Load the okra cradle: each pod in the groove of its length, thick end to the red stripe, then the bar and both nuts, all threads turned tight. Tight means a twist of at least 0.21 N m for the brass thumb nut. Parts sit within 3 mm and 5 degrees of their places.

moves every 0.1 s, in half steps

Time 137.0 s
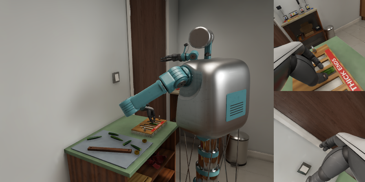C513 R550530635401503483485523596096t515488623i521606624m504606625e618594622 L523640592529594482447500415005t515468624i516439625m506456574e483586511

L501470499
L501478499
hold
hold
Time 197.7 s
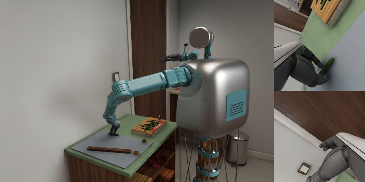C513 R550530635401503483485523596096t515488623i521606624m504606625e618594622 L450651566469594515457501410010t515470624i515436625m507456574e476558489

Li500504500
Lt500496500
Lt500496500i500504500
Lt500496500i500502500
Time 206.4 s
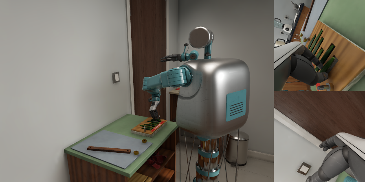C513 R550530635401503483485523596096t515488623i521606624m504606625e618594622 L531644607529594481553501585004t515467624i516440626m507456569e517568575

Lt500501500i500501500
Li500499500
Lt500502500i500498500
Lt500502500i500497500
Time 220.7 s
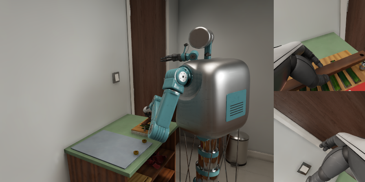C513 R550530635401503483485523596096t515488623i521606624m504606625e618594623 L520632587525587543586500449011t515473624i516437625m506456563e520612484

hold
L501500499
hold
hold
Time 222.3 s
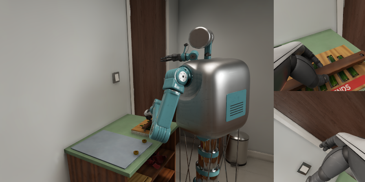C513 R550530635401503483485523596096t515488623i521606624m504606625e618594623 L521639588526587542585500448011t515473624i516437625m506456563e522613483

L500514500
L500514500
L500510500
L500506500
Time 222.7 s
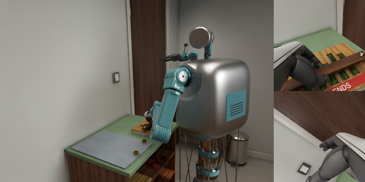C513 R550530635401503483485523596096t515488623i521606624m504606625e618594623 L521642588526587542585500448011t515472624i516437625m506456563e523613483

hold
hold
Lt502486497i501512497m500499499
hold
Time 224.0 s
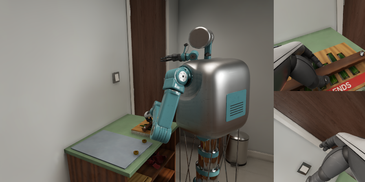C513 R550530635401503483485523596096t515488623i521606624m504606625e618594623 L521642588526587542585500448017t515476624i515433626m506456564e523613482

Lm500501507
Lm500500506
Lm500499504
Lm500499503
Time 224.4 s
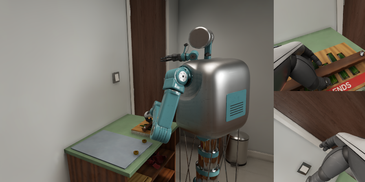C513 R550530635401503483485523596096t515488623i521606624m504606625e618594623 L521642588526587542585500448024t515480624i515427626m506457572e523613482

hold
L500494500
L500486500
L500474500
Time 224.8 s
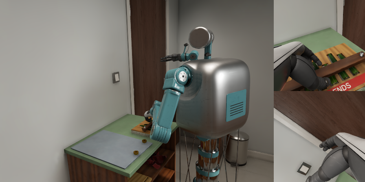C513 R550530635401503483485523596096t515488623i521606624m504606625e618594623 L521641588526587542585500448024t515480624i515426626m506456574e523613483

L500462500
L500454500e483498514
L500454500
L500460500
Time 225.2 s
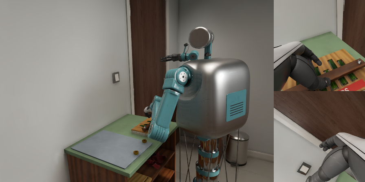C513 R550530635401503483485523596096t515488623i521606624m504606625e618594623 L521632588526587542585500448024t515480624i515426626m506456574e520613485

L500472500
hold
hold
hold
L500500500t500501500i500498500m500500501
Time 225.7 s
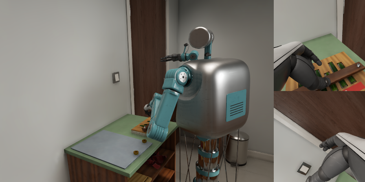C513 R550530635401503483485523596096t515488623i521606624m504606625e618594623 L521628588526587542585500448024t515480624i515426626m506456574e519613487

Lt500507501i501490501m499499510
Lt500519501i502480501m498489533
Lt500527500i505476500m498462547
Lt501524497i507479497m499442538
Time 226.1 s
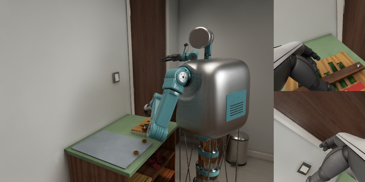C513 R550530635401503483485523596096t515488623i521606624m504606625e618594623 L521628588526587542585500448068t515502625i518403627m504435617e519613487

Li507487497m502454517
Lm502474502
Lm502488500
hold
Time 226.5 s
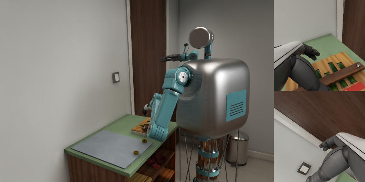C513 R550530635401503483485523596096t515488623i521606624m504606625e618594623 L521628588526587542585500448096t516511623i524394624m506395625e519613487

Lt500501500
hold
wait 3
L490502493499506501500t500492502i500506502m500502500
L478504482497516503500t500486502i500512502m500508500
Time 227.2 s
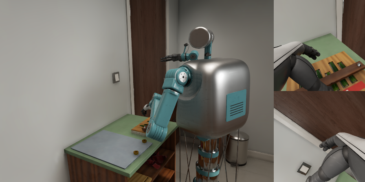C513 R550530635401503483485523596096t515488623i521606624m504606625e618594623 L520629587527587541583500445096t516509624i524397625m507395626e518612486

L472506474493526504500t500483501i500515501m500512500
L471506470493530504500t500487500i500511500m500511500
L473504468494534506500t500489500i500509500m500511500
L475504468494536506500t499488500i500510500m500512500
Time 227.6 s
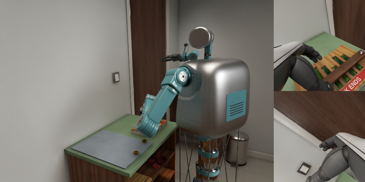C513 R550530635401503483485523596096t515488623i521606624m504606625e618594623 L514630580532590530569500427065t516491624i524413626m507409626e506601477

L477504470494538508500t500492500i500510500m500512500
L481506471494538508500t500495500i500509500m500512500
L484506471494538508500t500497500m500505500
L487506471496538507500t500501500i500501500m500501500
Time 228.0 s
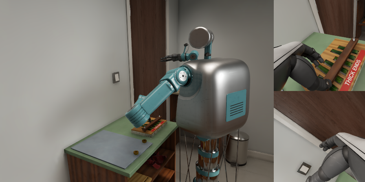C513 R550530635401503483485523596096t515488623i521606624m504606625e618594623 L510631573533593517546500411047t515484624i524423626m507421626e494584472

L487504471497538508500t500496499i500503499m500502499
L488504473497536508500t500499500i500501500
L489504474497536508500t500498500i500502500
L491506473497538508500i500499500m500501500
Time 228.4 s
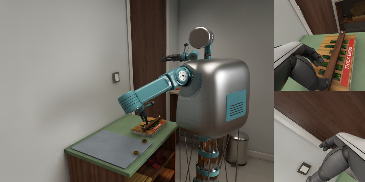C513 R550530635401503483485523596096t515488623i521606624m504606625e618594622 L508632567530595506520500402044t515483624i524425626m507423625e486568472

L492506472498538510500
L494504473498538510500
L495504472498538510500
L495504472501538510500
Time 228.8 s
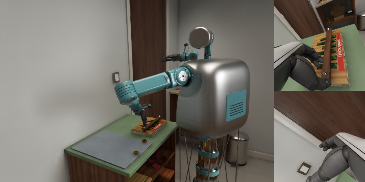C513 R550530635401503483485523596096t515488623i521606624m504606625e618594623 L506633561523597498493500400044t515482624i524424625m507423625e482556474

L495506472501538510500
L497506470501538510500
L497506470501538510500
L498506469503538509500
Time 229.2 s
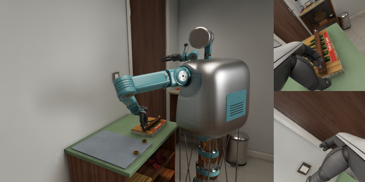C513 R550530635401503483485523596096t515488623i521606624m504606625e618594623 L505634555515599494466500406044t515482624i524424625m507423625e481550475

L497506467503538509500
L497506467504538510500
L498508466505538509500
L498508463504540507500
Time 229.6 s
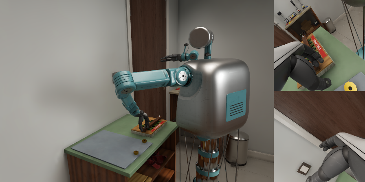C513 R550530635401503483485523596096t515488623i521606624m504606625e618594623 L504636548508600494442500419044t515482624i524424625m507423625e480545476

L498508460504540507500
L500510459507538507500
L500512459508536506500
L500514456506534506500
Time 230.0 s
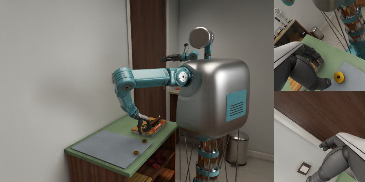C513 R550530635401503483485523596096t515488623i521606624m504606625e618594623 L504638539502600498422500437044t515482624i524424625m507423625e480542476

L500514462504528504500
L499512470503520503500
L500508483501510501500
L500502494501504501500
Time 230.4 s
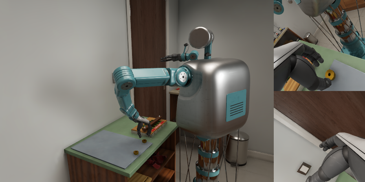C513 R550530635401503483485523596096t515488623i521606624m504606625e618594623 L504640534500600500415500447044t515482624i524424625m507423625e481540476

hold
hold
hold
L500512500
L499524501
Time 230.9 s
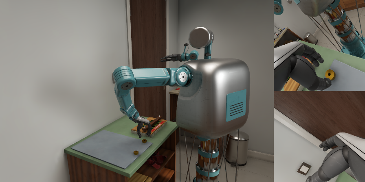C513 R550530635401503483485523596096t515488623i521606624m504606625e618594623 L503641534500600500415500448044t515482624i524424625m507423625e481541476

L500532503
L500534503499500499500
L500530500
L500524500
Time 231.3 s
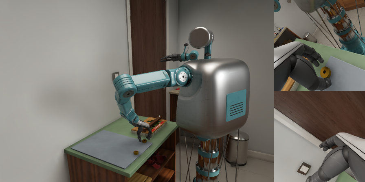C513 R550530635401503483485523596096t515488623i521606624m504606625e618594623 L503648534501600499415500448044t515482624i524424625m507423625e481550475

L500516500
L500510500
L500506500
hold
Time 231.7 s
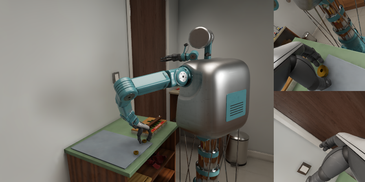C513 R550530635401503483485523596096t515488623i521606624m504606625e618594623 L503650534500600499415500448044t515482624i524424625m507423625e482553474

hold
hold
Lt500495500i500505500m500504500
hold
Li500505500m500504500
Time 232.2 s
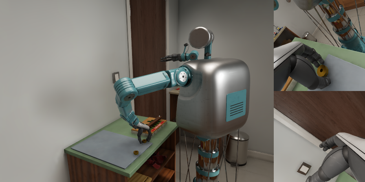C513 R550530635401503483485523596096t515488623i521606624m504606625e618594623 L503650534500600499415500448036t515478624i524428625m506427625e482553474

Lt500496500i500505500m500504500
Lt500496500i500505500m500504500
Lt500496500i500505500m500504500
Lt500496500i500505500m500504500
